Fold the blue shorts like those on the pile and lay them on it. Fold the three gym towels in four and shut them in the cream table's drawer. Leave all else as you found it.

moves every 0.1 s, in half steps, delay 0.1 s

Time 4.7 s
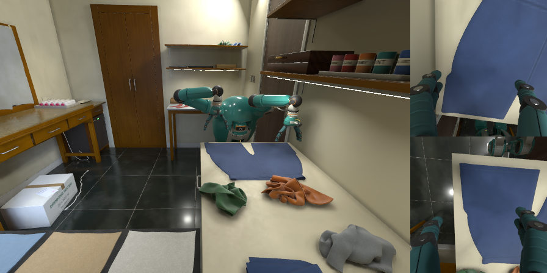C521 R522594540500600499599500514126t500425646i512574647m488574647e460550579 L630603513500600499401500487126t500575645i512426647m488426647e591556576

hold
R500496500 L500496500e498508498
R500486500e498500496 L500486500e498516494
R500474500e498494492 L500472500e498514492
R500464500e500482494 L498462500498500500500e500504492
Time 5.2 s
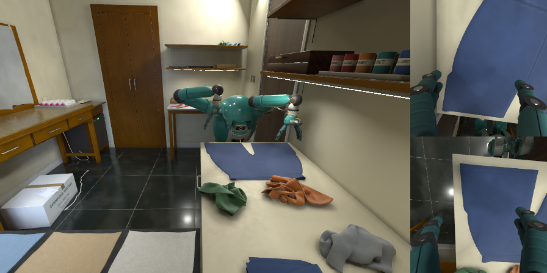C521 R522591540500600499599500514126t500425646i512574647m488574647e460550579 L630601514500600499401500487126t500575645i512426647m488426647e591558575

R500452500498500500500e502474496 L500452500e504494494
R500446502e502472496 L500448502e510490492
R500452502e502466498 L500450500e510480496
R500456500e502462500 L500454500500500500500e510474498
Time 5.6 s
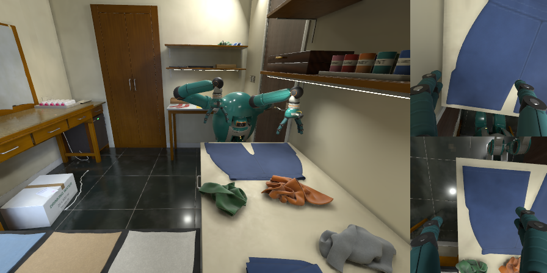C521 R522582540500600498599500514126t500425646i512574647m488574647e460545578 L630591514500600498401500487126t500575645i512426647m488426647e592557574

R500456500e502460502 L500454500e510472500
R500456502498500500500e502460504 L500454500e510472500
R500458502e502460506 L500456500498500500500e510470502
R500460500e502462504 L500462502e508472504
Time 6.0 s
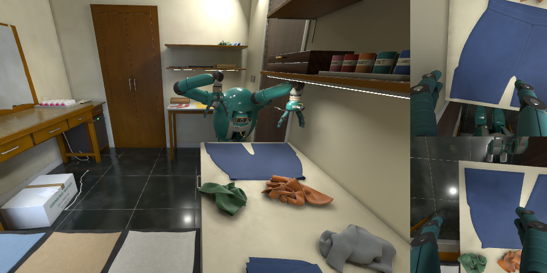C521 R522571540500600497599500514126t500425646i512574647m488574647e460536578 L630579514500600498401500487126t500575645i512426647m488426647e594551573

R500456500e502458504 L500456502e512468504
R500452500e502452510 L502438498e516454507
R498490502e498498504 L498500498500500500500
Re495484514
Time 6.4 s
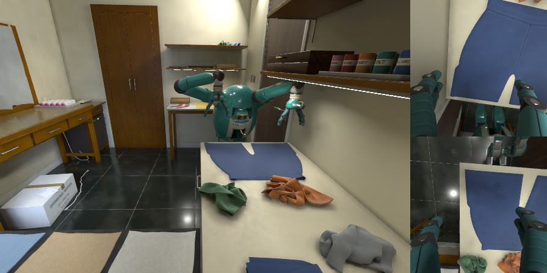C521 R522570539500600501599500514126t500425646i512574647m488574647e461533577 L630578514500600499401500487126t500575645i512426647m488426647e595548574

hold
L500500500
hold
E502496
